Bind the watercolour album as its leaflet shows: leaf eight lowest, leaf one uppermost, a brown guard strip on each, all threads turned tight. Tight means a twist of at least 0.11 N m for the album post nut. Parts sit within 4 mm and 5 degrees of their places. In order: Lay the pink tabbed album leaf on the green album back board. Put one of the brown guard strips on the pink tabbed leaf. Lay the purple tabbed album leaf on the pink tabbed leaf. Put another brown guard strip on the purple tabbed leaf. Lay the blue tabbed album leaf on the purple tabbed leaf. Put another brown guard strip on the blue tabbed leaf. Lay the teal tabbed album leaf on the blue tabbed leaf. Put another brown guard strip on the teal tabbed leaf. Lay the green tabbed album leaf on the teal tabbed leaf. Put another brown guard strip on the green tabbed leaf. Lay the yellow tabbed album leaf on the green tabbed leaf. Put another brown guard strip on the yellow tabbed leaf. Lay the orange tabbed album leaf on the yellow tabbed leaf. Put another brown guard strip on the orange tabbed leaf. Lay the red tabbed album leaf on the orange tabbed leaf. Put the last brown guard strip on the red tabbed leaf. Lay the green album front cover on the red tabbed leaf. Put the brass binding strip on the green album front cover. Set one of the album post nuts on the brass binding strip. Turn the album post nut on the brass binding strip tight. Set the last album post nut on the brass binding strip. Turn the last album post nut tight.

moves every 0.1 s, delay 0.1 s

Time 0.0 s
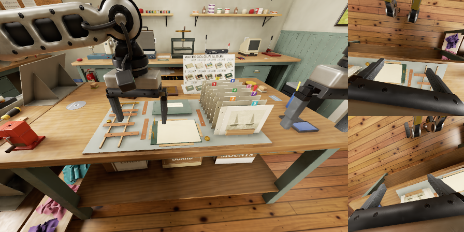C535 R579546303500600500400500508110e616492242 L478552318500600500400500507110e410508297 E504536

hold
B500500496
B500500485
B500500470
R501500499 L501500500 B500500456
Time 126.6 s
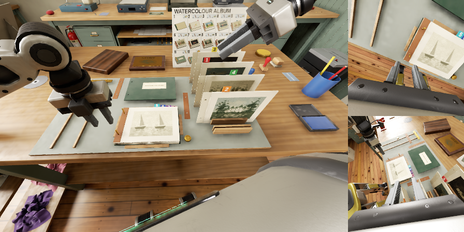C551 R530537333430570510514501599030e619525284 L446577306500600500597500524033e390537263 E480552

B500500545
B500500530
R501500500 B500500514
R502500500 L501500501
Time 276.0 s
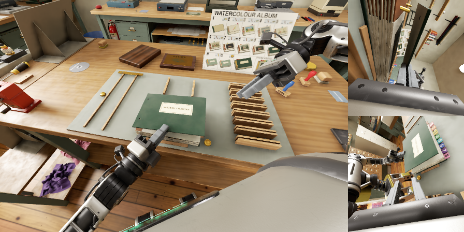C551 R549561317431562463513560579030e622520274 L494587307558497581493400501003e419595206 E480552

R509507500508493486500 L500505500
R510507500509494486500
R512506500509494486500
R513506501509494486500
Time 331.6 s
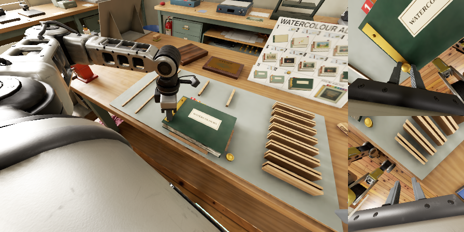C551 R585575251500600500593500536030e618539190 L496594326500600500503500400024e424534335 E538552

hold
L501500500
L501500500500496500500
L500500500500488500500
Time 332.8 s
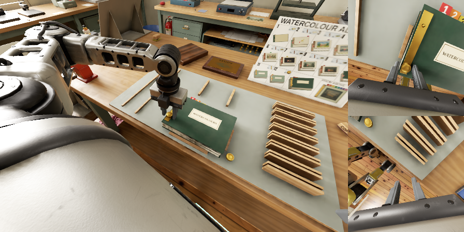C551 R585575251500600500593500536030e618539190 L496594326500600500598500478033e424534335 E538552

L500500500500445500500
L500500500501446500500
L500500500500446501500
L500500500500445500500
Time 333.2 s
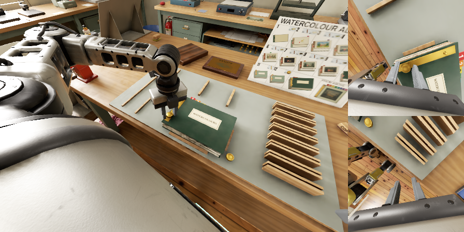C551 R585575251500600500593500536030e618539190 L496594326500600500582500557033e424535335 E538552

L500500500500445500500e500499500
L500500500500445500500
L500500500500445500500
L500500500500446500500
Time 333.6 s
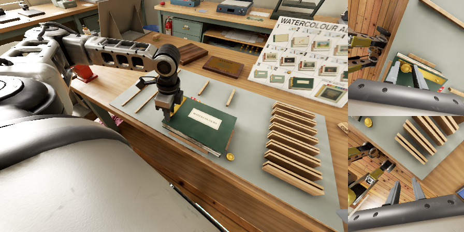C551 R585575251500600500593500536030e618539190 L496593326500600500512500599033e424535334 E538552

L500500500500446501500
L500500500500445501500
L500500500500445500500e500498500
L500500500501445500500
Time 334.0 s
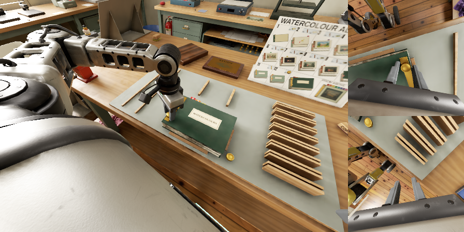C551 R585575251500600500593500536030e618539190 L496593326500600500434500575033e424536334 E538552

L500500500500445500500
L500500500500446500500
L499500500500446500500
L500500500500445500500
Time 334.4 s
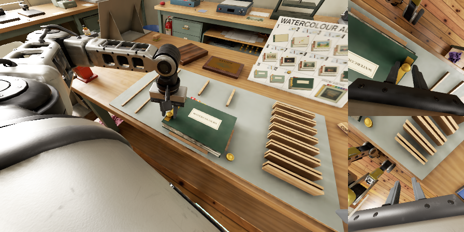C551 R585575251500600500593500536030e618539190 L496593326500600500400500492033e424537334 E538552

L500500500500457500500
L500500500500480500500
hold
hold
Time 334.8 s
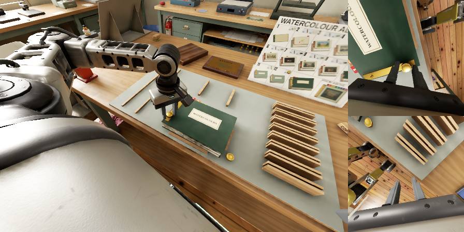C551 R585575251500600500593500536030e618539190 L496593326500600500411500454033e424537334 E538552

L500500500500500500486
hold
hold
hold
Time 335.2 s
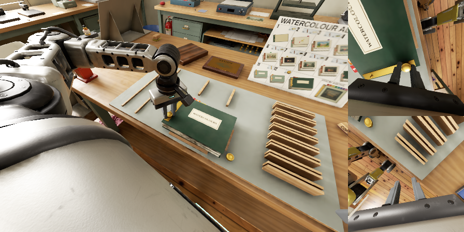C551 R585575251500600500593500536030e618539190 L496593326500600500411500454023e424537334 E538552

L500500500500502500500
L500501500500508500500
L500501500500517500500e502495501
L500501500500533500500
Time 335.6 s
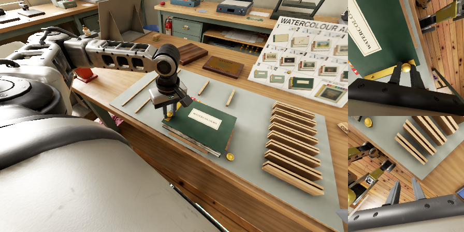C551 R585575251500600500593500536030e618539190 L496593326500600500404500473022e424536334 E538552

L500501500500547500500
L500501500500553500500
L500501500500555500500
L500501500500555500500
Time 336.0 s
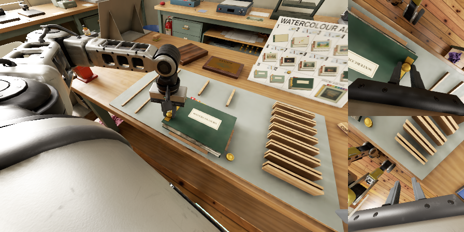C551 R585575251500600500593500536030e618539190 L496593326500600500414500551022e424536334 E538552

L499501500500554500500
L499501500500554500500
L499501500500555500500e499497500
L499501500499555500500
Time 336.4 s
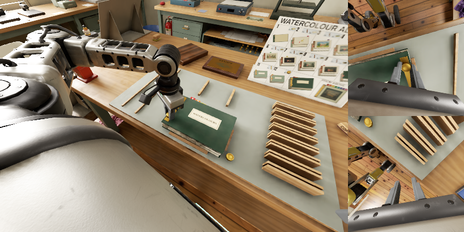C551 R585575251500600500593500536030e618539190 L496594326500600500470500595022e424536335 E538552

L499501500499555500500
L499501500500555500500
L499501501500554500500
L499501501500554500500e500497500
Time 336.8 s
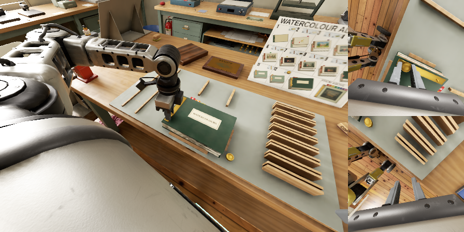C551 R585575251500600500593500536030e618539190 L496594326500600500559500581022e424536335 E538552

L499501501500554500500
L499501501500555500500
L499501501500555500500
L499501502500554500500
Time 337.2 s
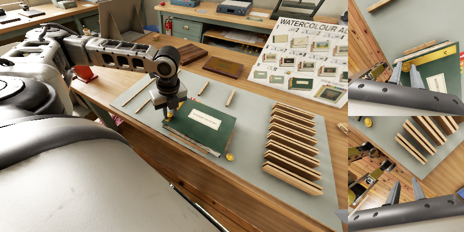C551 R585576251500600500593500536030e618540190 L496594325500600500598500521022e424535335 E538552

L500500502500554500500e500496501
L500500502500555500500
L500500502500555500500
L500500502500554499500
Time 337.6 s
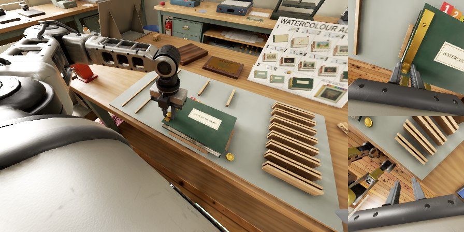C551 R585575251500600500593500536030e618539190 L496594325499600500581500442022e424534335 E538552

L500500501500554499500
L501500501500555500500
L501500501500551500500
L501500501500531499500e499497500
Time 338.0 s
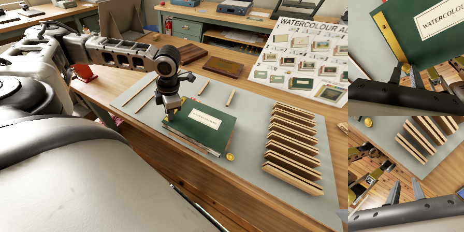C551 R585575251500600500593500536030e618539190 L496594326499600500508500400022e425534335 E538552

L501500501500511499500
hold
hold
L501500500500499499510
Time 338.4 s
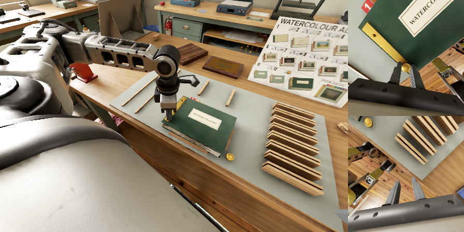C551 R585575251500600500593500536030e618539190 L495594326499600500504500400022e425533335 E538552

hold
L500500500500500500500
L500500500
L500500500500499500500
L500500500500492500500
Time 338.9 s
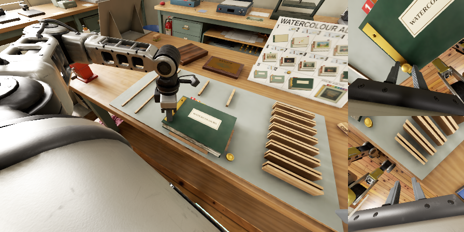C551 R585575251500600500593500536030e618539190 L496594326500600500506500400032e424533335 E538552

L500500500500482500500
L500500500500467500500
L500500500500453500500
L500500500500447500500
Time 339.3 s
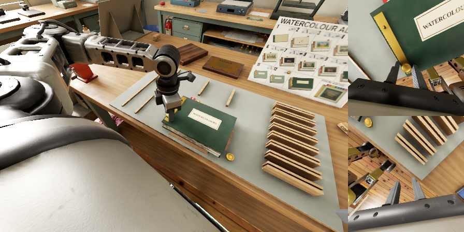C551 R585575251500600500593500536030e618539190 L496594326500600500559500419032e424534335 E538552

L500500500500445500500e501499500
L500500500500445500500
L500500500500446500500
L500500500500446501500
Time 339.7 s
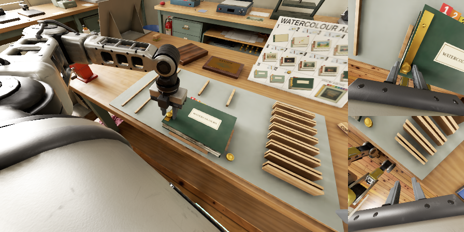C551 R585575251500600500593500536030e618539190 L496594326500600500599500489032e424534335 E538552

L500500500500445501500
L500501500500445500500
L500500500501445500500e499499500
L500500500501445501500
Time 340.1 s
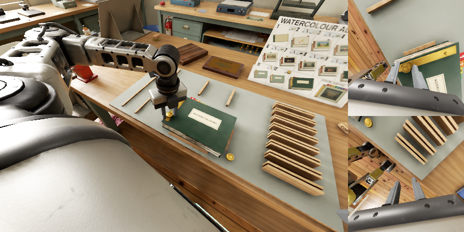C551 R585575251500600500593500536030e618539190 L496594326500600500574500567032e424535334 E538552

L500500500500446500500
L500500500500446500500
L500500500500445500500
L501500500500445500500e501498501
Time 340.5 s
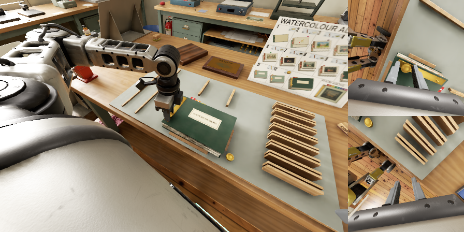C551 R585575251500600500593500536030e618539190 L496594326500600500511500599032e424536334 E538552

L500500500500445500500
L500500500500446500500
L500500500500446500500
L500500500500445500500
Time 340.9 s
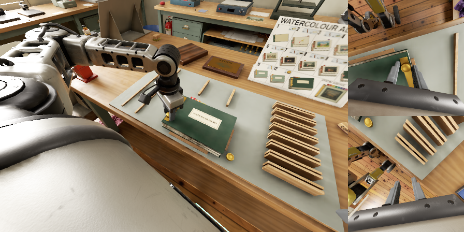C551 R585575251500600500593500536030e618539190 L496593326500600500427500568032e424535334 E538552

L500500500500445500500
L500500500500446500500
L500500500500446500500
L500500500500445500500e500498500
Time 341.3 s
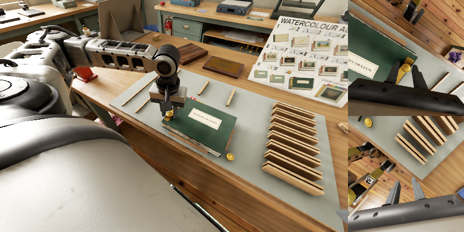C551 R585575251500600500593500536030e618539190 L496593326500600500400500502032e424537334 E538552

L500500500500449501500
L500500500500468500500
hold
hold
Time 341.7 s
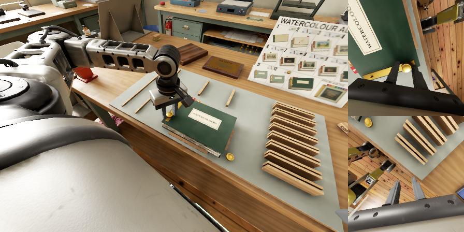C551 R585575251500600500593500536030e618539190 L496594326500600500411500454032e424537334 E538552

hold
L500500500500500500467
hold
hold
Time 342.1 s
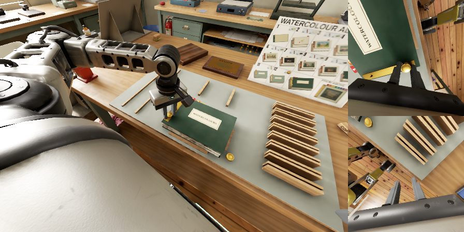C551 R585575251500600500593500536030e618539190 L496594326500600500411500454024e424537334 E538552

hold
L500500500500504500500
L500500500500512500500
L500501500500524500500
L500501500500537500500
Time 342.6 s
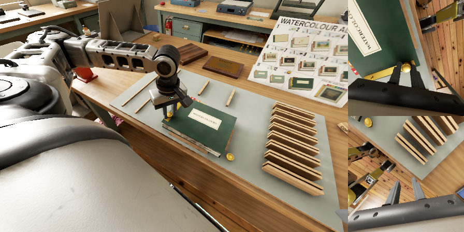C551 R585575251500600500593500536030e618539190 L496594326500600500406500466023e424537334 E538552

L500501500500546500500
L500501500500548500500
L500501500500541500500
L500501500500528500500
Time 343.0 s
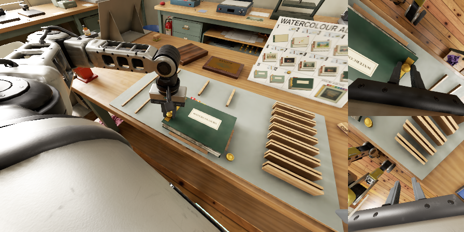C551 R585575251500600500593500536030e618539190 L496594326500600500408500538023e424537334 E538552

L500500500500519500500
L500500500500517500500
L500500500500516500500e501495501
L500500500500516500500
